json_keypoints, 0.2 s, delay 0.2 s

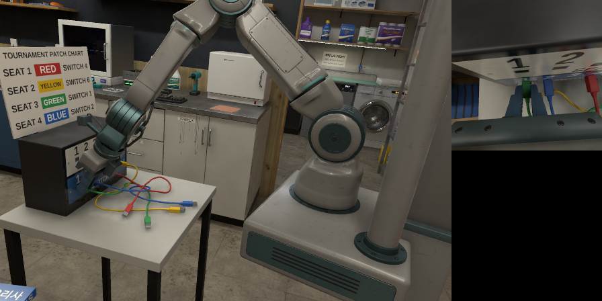R 587 250 68, 49 13 -86, 24 -97 0, 13. Base. Camera -46 743 453, 43 -84 -33, -87 -48 10
{"arm": {"points": [527.8, 235.3, 171.4, 582.9, 266.2, 68.1, 590.8, 234.5, 68.0]}, "base": [0.0, 0.0, 0.000]}

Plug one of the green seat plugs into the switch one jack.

{"arm": {"points": [529.3, 235.3, 171.8, 586.0, 260.0, 68.5, 590.8, 240.6, 68.4]}, "base": [-0.1, 0.0, 0.000]}
